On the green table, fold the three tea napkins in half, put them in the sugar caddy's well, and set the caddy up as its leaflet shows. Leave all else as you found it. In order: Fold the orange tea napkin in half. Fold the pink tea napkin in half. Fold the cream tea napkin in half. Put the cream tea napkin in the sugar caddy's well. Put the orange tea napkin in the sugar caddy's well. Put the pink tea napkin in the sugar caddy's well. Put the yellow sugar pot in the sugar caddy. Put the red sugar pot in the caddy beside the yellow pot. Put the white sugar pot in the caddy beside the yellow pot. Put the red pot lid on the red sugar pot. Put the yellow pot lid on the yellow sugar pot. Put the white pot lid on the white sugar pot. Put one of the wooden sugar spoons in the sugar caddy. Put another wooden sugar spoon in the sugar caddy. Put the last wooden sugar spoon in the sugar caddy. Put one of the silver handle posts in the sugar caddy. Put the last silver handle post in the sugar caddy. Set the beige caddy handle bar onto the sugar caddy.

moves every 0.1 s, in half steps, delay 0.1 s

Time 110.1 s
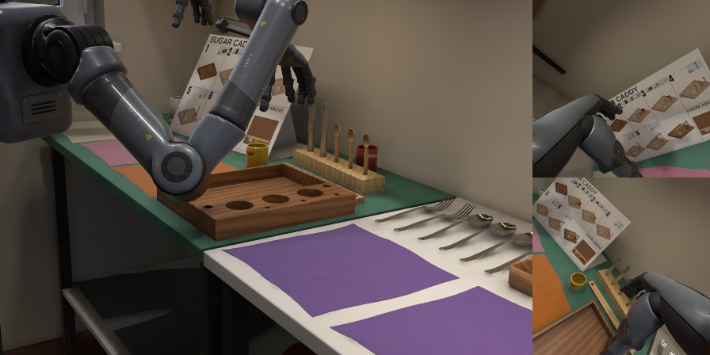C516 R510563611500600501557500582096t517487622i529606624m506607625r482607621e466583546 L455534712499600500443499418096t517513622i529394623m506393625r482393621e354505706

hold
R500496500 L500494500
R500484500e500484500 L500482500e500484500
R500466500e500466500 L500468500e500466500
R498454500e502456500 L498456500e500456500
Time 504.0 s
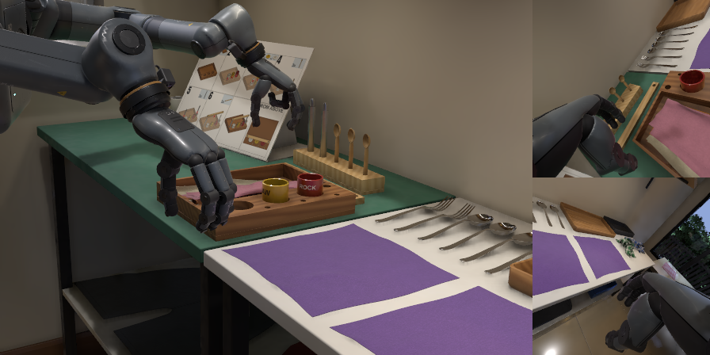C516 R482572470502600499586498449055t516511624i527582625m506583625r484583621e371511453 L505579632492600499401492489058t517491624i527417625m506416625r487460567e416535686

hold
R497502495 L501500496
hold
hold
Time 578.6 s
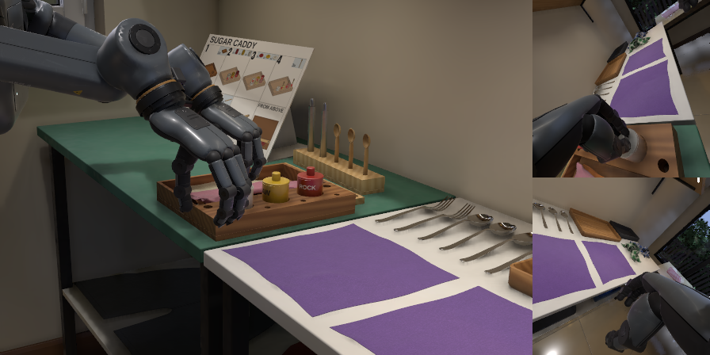C516 R484572473502600499588498452055t516511624i527582625m506583625r484583621e376511454 L489590559508600497409508540006t517466623i524446625m506442625r486457556e429555654

hold
Lt500490497i500503499m500507497
Lt500497499i500501499m500502499
Lt500501500i500499500m500499500
Lt500501500i500498500m500499500
Lt500502500i500498500m500498500
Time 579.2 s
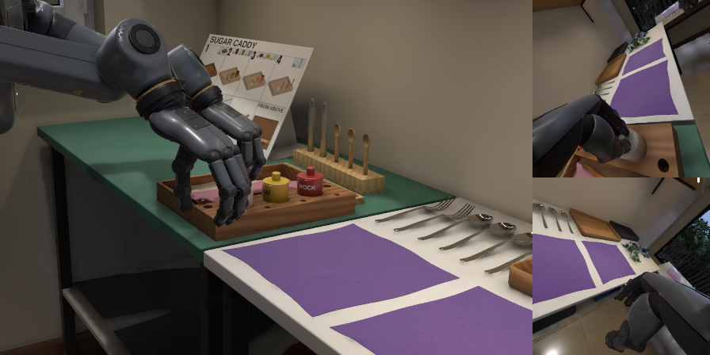C516 R484572473502600499588498452055t516511624i527582625m506583625r484583621e376511454 L489590559508600497409508540008t516467623i524446624m506441625r486457556e429556654

Lt500502500i500497500m500498500
hold
Lt500502500
Lt500504500i500497500m500497500r500500501
L500494500t500505500i501494500r500501505
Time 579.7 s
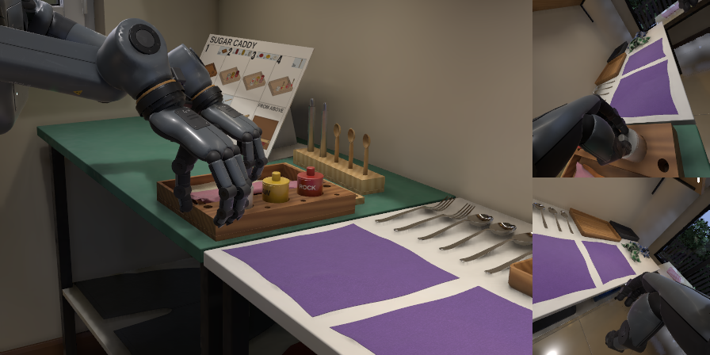C516 R484572473502600499588498452055t516511624i527582625m506583625r484583621e376511454 L489590559508600497409508540013t517469623i524442625m506438625r486457556e429556654

L500486500t500506500i501494500r500502506
L502468502t500503500i501495500m500498499r500502506
L507454507t501500500i500496500m500498499r500501505
L523454520500496500500t500499500r500500504
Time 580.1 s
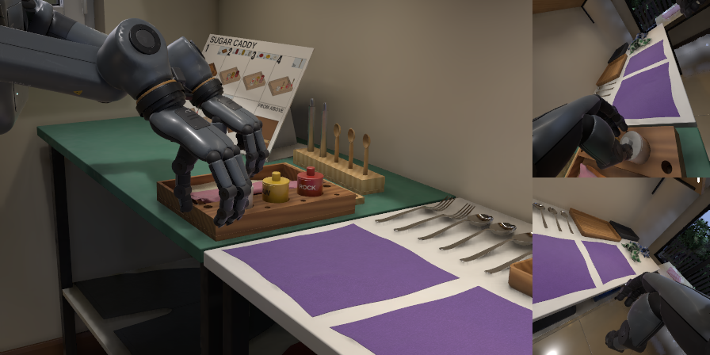C516 R484572473502600499588498452055t516511624i527582625m506583625r484583621e376511454 L489585560508600497409508540023t516474623i525435624m506435625r487460563e429554655

L537462533498492500500
L549474546498490500500e503478517
L558482551498490498500i500499500m500499500
L559484554499490496500
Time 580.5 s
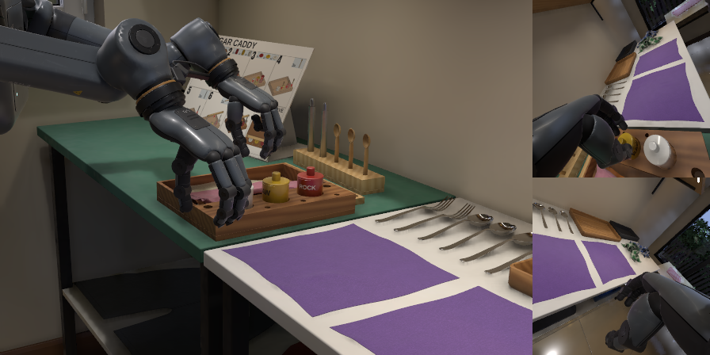C516 R484572473502600499588498452055t516511624i527582625m506583625r484583621e376512454 L498578567508600497407509535024t517473623i525433624m506434624r487459566e430550657

L559488556498488498500t500501500
L559486554498488498500
L559488554500488498500m500499500
L559486554500488498500
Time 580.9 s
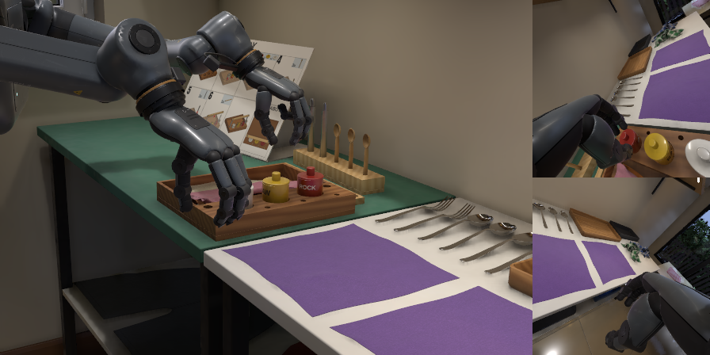C516 R484572473502600499588498452055t516511624i527582625m506583625r484583621e376512454 L510576578510599497405511528025t517474623i525433624m506433624r487459566e430547660

L557488553499488496500
L559490554499490496500e503484505
L559492554498488498500
L559494554500488498500
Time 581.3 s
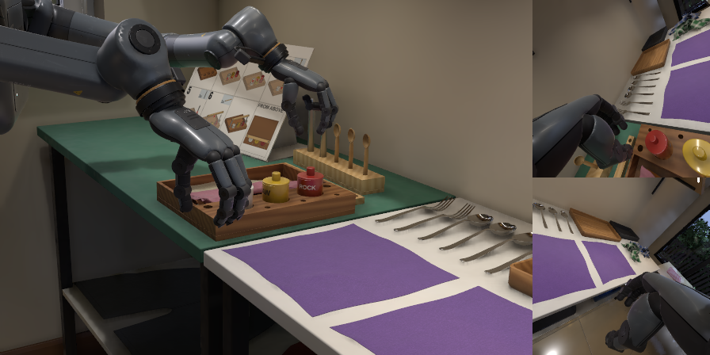C516 R484572473502600499588498452055t516511624i527582625m506583625r484583621e376512454 L525573591512599497403513519026t517474623i525433624m506432624r487459566e431545660

L560498552501488496500
L559500554501488496500
L559500554501488496500
L561500554499488496500
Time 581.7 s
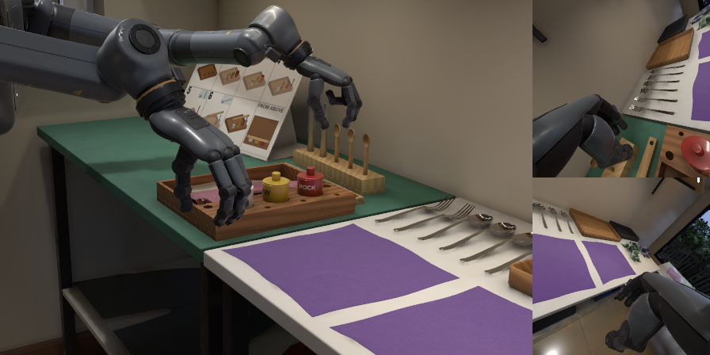C516 R484572473502600499588498452055t516511624i527582625m506583625r484583621e376512454 L538573603514599499401514510026t517474623i525433624m506432624r487459566e433542658

L560504552498490498500
L556508547500492498500
L552512540
L537512529500498498500
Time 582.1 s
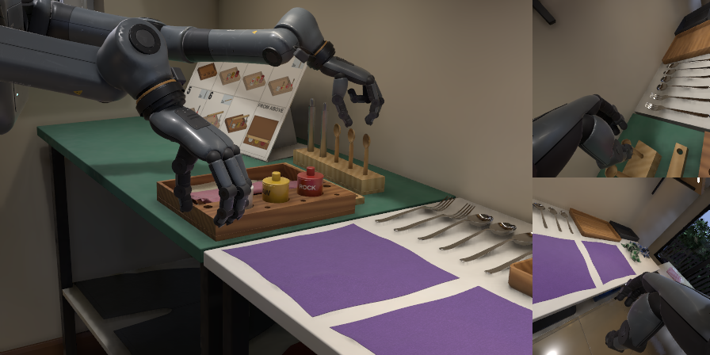C516 R484572473502600499588498452055t516511624i527582625m506583625r484583621e376512454 L550574614515599499401515503026t517474623i525433624m506432624r487459566e436539652

L523510518
hold
L502500502
hold
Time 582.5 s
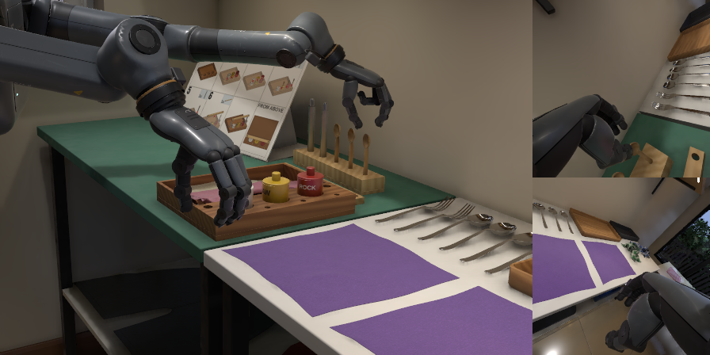C516 R484572473502600499588498452055t516511624i527582625m506583625r484583621e376512454 L555576617516599499401516503026t517474623i525433624m506432624r487459566e437538647

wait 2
L500504500
L500508500
L498516500500498498500
L498520502
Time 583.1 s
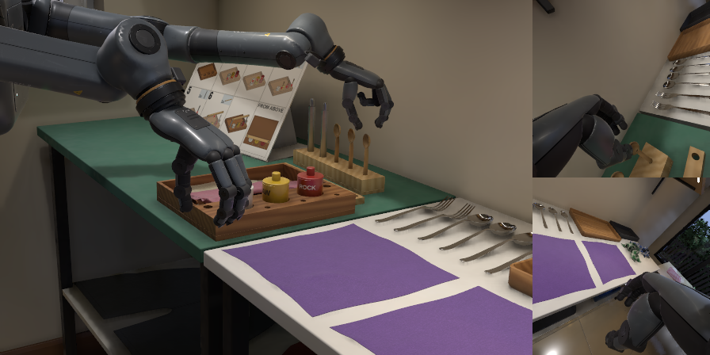C516 R484572473502600499588498452055t516511624i527582625m506583625r484583621e376512454 L555576617516599499401516502026t517474623i525433624m506432624r487459566e437538647

L498524502
L500526500e498506500
L500530500e498504500
L500528502e498508498
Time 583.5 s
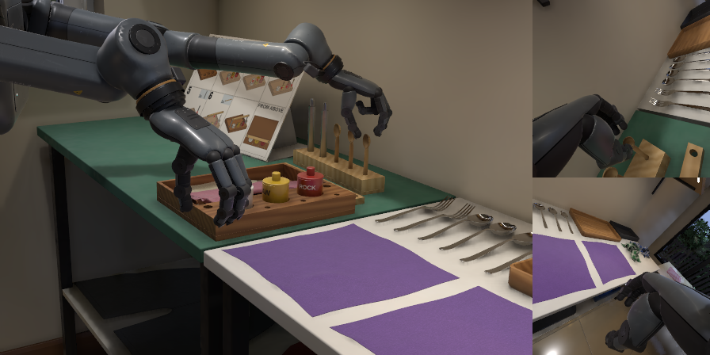C516 R484572473502600499588498452055t516511624i527582625m506583625r484583621e376512454 L554582617517599500401517502026t517474623i525433624m506432624r487459566e437540647

L500528500
L500528500
L500526500
L500524500
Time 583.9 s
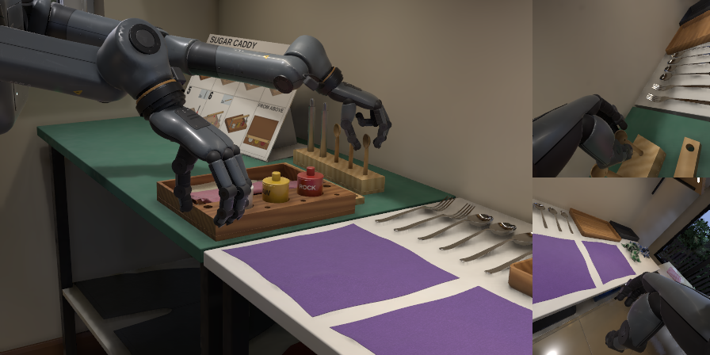C516 R484572473502600499588498452055t516511624i527582625m506583625r484583621e376511454 L554588617517599500401517502026t517474623i525433624m506432624r487459566e436542646

L500516500
L500510500
hold
hold
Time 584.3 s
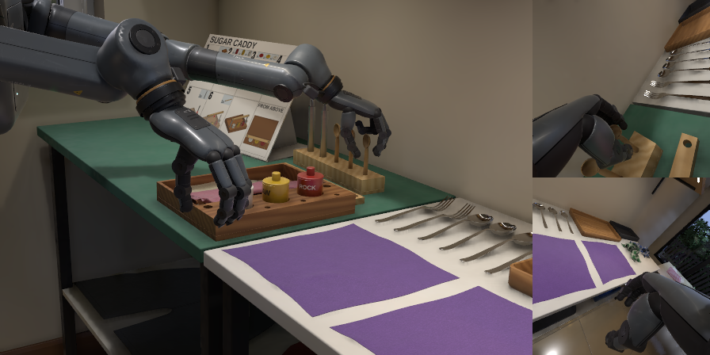C516 R484572473502600499588498452055t516511624i527582625m506583625r484583621e376511454 L555592617517599500401517502026t517474623i525433624m506432624r487459566e436544645

hold
Lt500496500i500504500m500504500
hold
Lt500496500i500504500m500504500
Lt500497500i500505500m500504500
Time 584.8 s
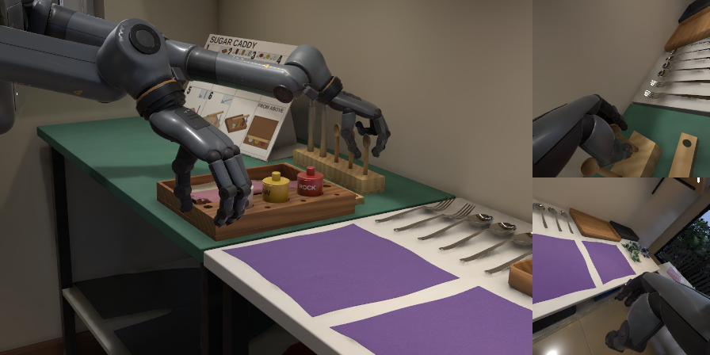C516 R484572473502600499588498452055t516511624i527582625m506583625r484583621e376511454 L555592617517599500401517502020t517471623i525435625m506435624r487459566e436544645

Lt500497500m500504500
Lt500497500i500505500m500505500
Lt500497500i500505500m500505500
Lt500497500i500505500m500505500
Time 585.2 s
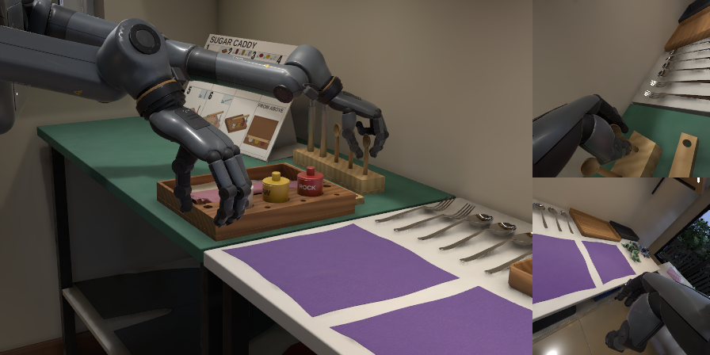C516 R484572473502600499588498452055t516511624i527582625m506583625r484583621e376511454 L555592617517599500401517502012t517468623i525440625m506440624r487459566e436544645

Lt500497500i500505500m500505500
Lt500496500i500505500m500505500
Lt500501500i500503500m500503500
Lt501495499i500502499m500501499
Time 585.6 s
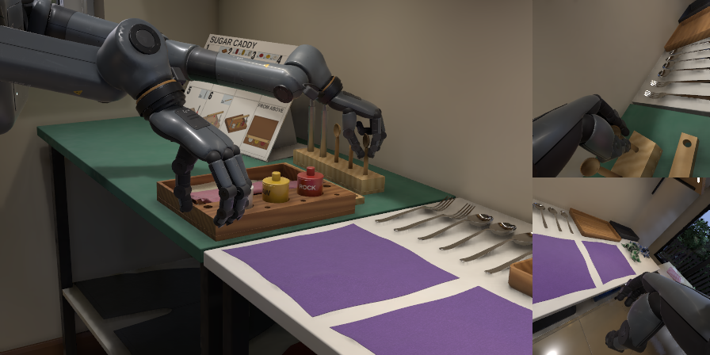C516 R484572473502600499588498452055t516511624i527582625m506583625r484583621e376511454 L555592617517599500401517502004t517465624i524446625m506445625r487459566e436544645

Lt502488496i500504497m500503497r500500497
Lt502483494i500506497m500505497
Lt502485495r500500497
L500500500t501486495m500507497r500500497
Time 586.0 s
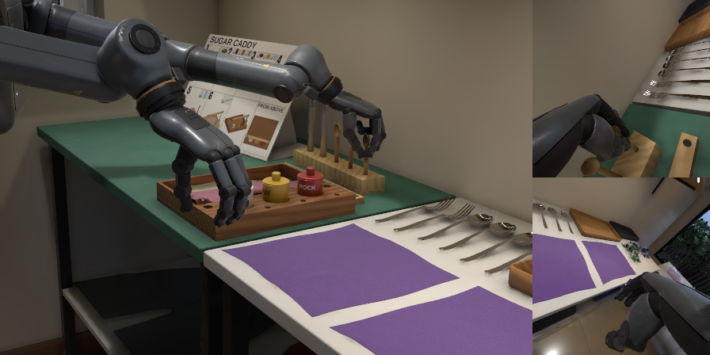C516 R484572473502600499588498452055t516511624i527582625m506583625r484583621e376511454 L554592617517599500401517502001t517464623i524448624m506446624r487459565e436544645

hold
Lr500500497
Lr500500497
hold
Lr500499498
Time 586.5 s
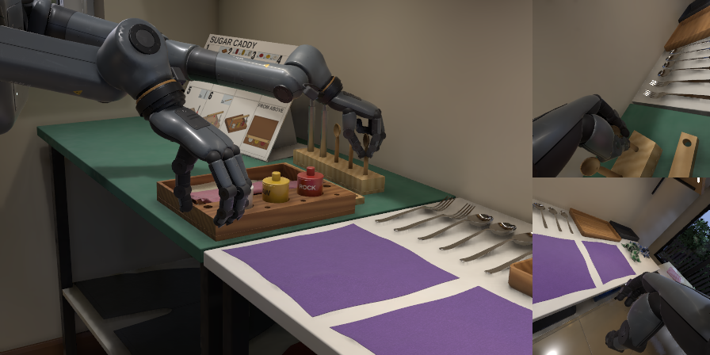C516 R484572473502600499588498452055t516511624i527582625m506583625r484583621e376511454 L554592617517599500401517502000t517463623i524448624m506446624r487459560e436544644

L500498500
L500496500
L500490500r500499499
L500482500
L500478500
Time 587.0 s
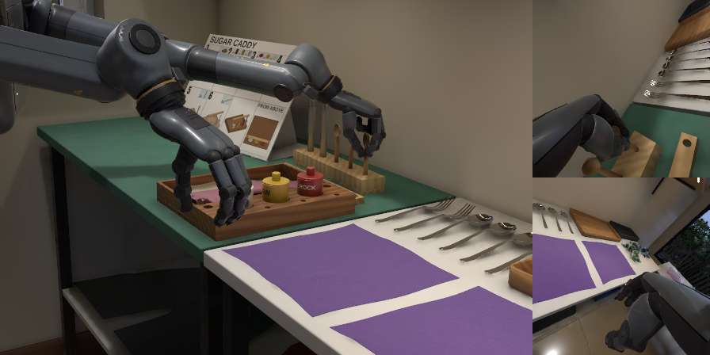C516 R484572473502600499588498452055t516511624i527582625m506583625r484583621e376511454 L554591617516599500401516502000t517463623i524448624m506446624r487458558e436544645

L500476500
L500476500
L500476500
L500476500
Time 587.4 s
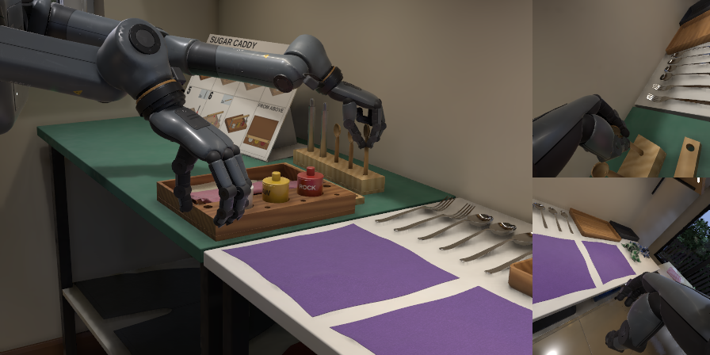C516 R484572473502600499588498452055t516511624i527582625m506583625r484583621e376511454 L554586617517599500401517502000t517463623i524448624m506446624r486457557e436542646

L500478500
L500482500
L500488500
L500494502
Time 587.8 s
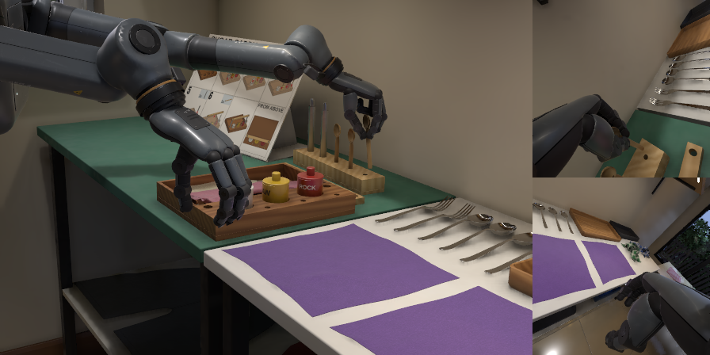C516 R484572473502600499588498452055t516511624i527582625m506583625r484583621e376511454 L555582617517599500401517502000t517462623i524449623m506446624r486457557e437540647

hold
hold
hold
L496494491
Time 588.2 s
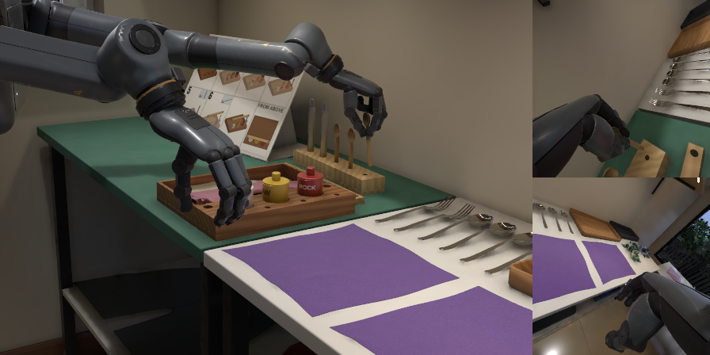C516 R484572473502600499588498452055t516511624i527582625m506583625r484583621e376511454 L555581617517599500401517502000t517462623i524449623m506446624r486457557e437540647

L491488482504498503500
L485478469507498507500
L480468456508496510500
L477462449508496510500
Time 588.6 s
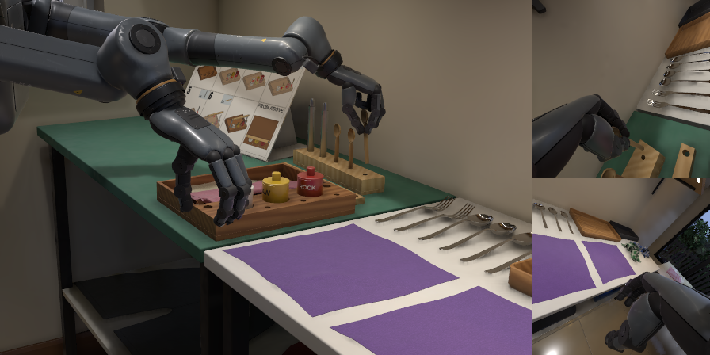C516 R484572473502600499588498452055t516511624i527582625m506583625r484583621e376511454 L552577612513599503401513501000t517462623i524449623m506446624r486457557e437539646

L473464446508496512500
L471470446508496510500
L467478447507496507500i500503499m500508496e505482485
L461486446503496505500
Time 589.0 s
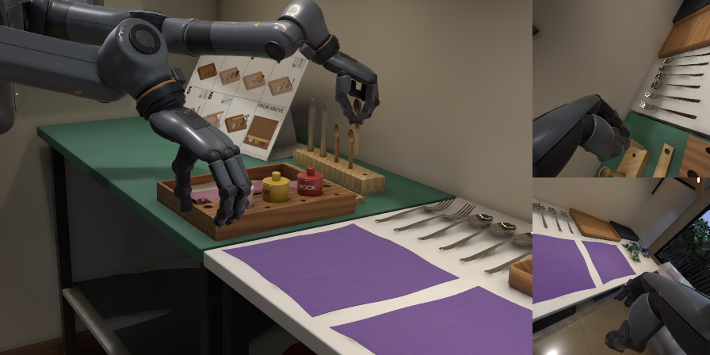C516 R484572473502600499588498452055t516511624i527582625m506583625r484583621e376511454 L546570601506599509400507498000t517462623i524449623m506446624r486457557e439534640

L457492447500496502500
L455496447500496500500
L454496449500496500500
L455496447500496502500
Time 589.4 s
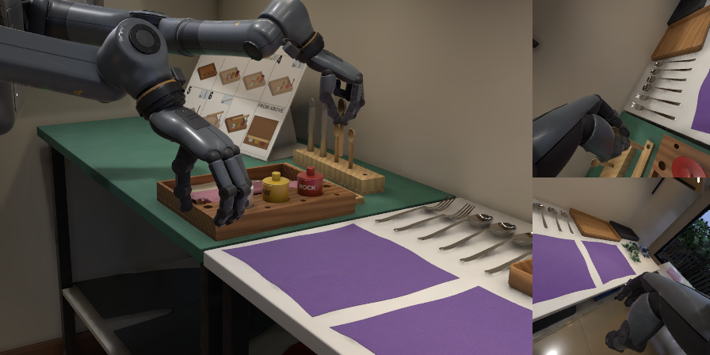C516 R484572473502600499588498452055t516511624i527582625m506583625r484583621e376512454 L537569589505599510400506495000t517462623i524449624m506446624r486457557e439534640

L455498447500496502500
L455498445500496500500
L455498445500496500500
L455498447500496502500e501498482
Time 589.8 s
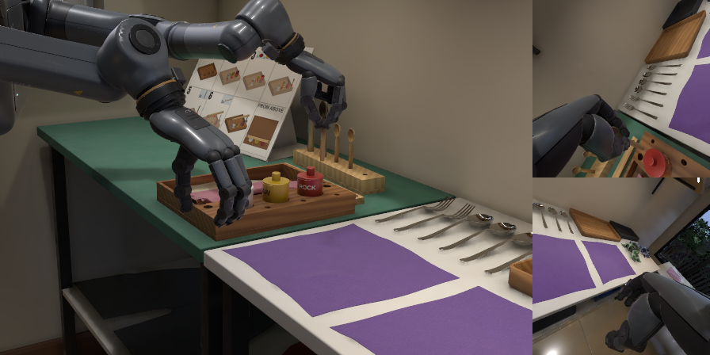C516 R484572473502600499588498452055t516511624i527582625m506583625r484583621e376512454 L527568578505599510400506492000t517462623i524449624m506446624r486457557e439536638

L453498449
L450500452500498500500
L449506456
L447508458t500487496
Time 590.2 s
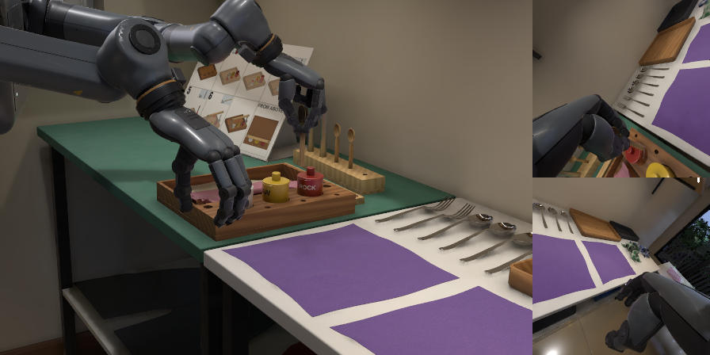C516 R484572473502600499588498452055t516511624i527582625m506583625r484583621e376512454 L516568567505599510401506490000t517462623i524449624m506446624r486457557e439537635

L446512460
L452520465
L458532472
L473544483e496516497
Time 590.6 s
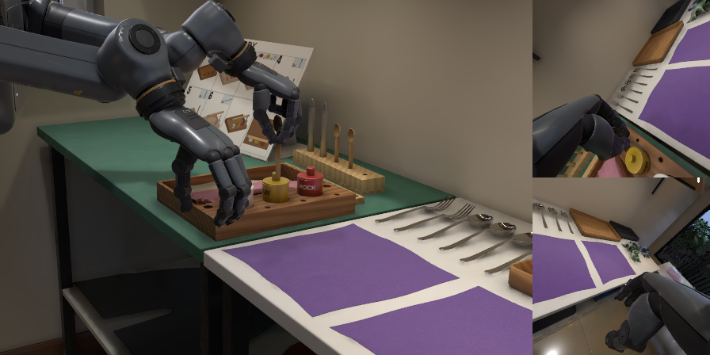C516 R484572473502600499588498452055t516511624i527582625m506583625r484583621e376512454 L505571558505599510401506490000t517462623i524449624m506446624r486457557e438541632

L485552493
L494544499
L498528500
L500512500
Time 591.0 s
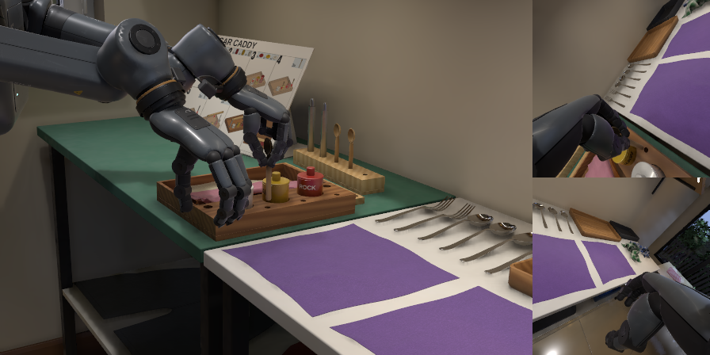C516 R484572473502600499588498452055t516511624i527582625m506583625r484583621e376512454 L502581557504599510401505490000t517462623i524449624m506446624r486457557e437545632

hold
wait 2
L500502500
L500504500500500502500
L500506500
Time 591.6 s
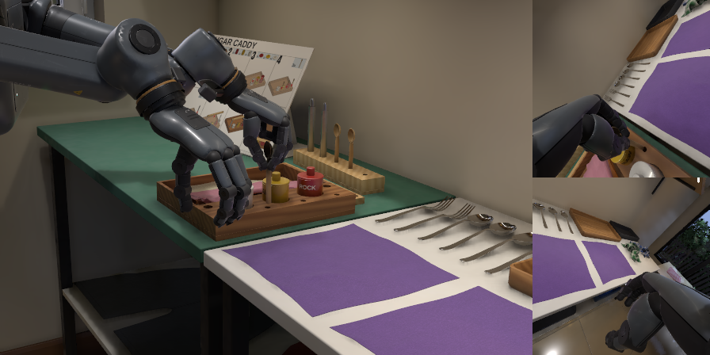C516 R484572473502600499588498452055t516511624i527582625m506583625r484583621e376512454 L502582557504599510401505490000t517462623i524449624m506446624r486457557e437545632

L498508500500500502500t499487495i500502499
L498510500500500502500
L500510500t499490496i500501500r500500499
L500510502t499492497i500501500m500507496
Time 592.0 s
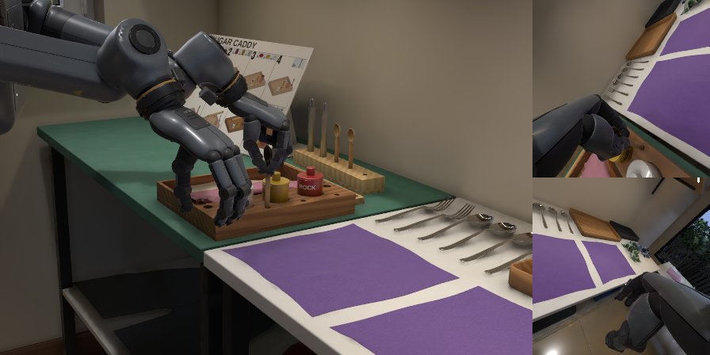C516 R484572473502600499588498452055t516511624i527582625m506583625r484583621e376512454 L502584557503599510401504490000t517462623i524448624m506446624r486457557e437546632

L500510502
L500512500
L500512500m500507497
L500512500
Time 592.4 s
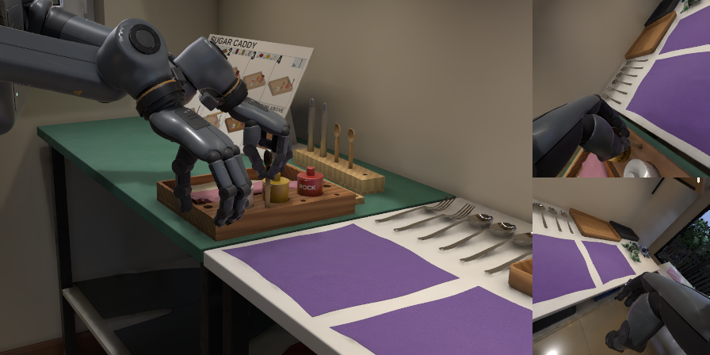C516 R484572473502600499588498452055t516511624i527582625m506583625r484583621e376512454 L502586557503599510401504490000t517462623i524448624m506446624r486457556e436547632

L500510500
L500510500
L500512502
L500512502
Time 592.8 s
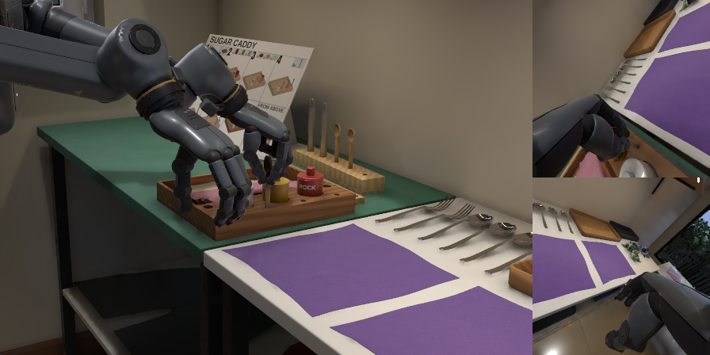C516 R484572473502600499588498452055t516511624i527582625m506583625r484583621e376512454 L502589557502599510401503490000t516462623i524448624m506446624r486457556e436548632

L500510500
L500510500
L500510500
L500506500
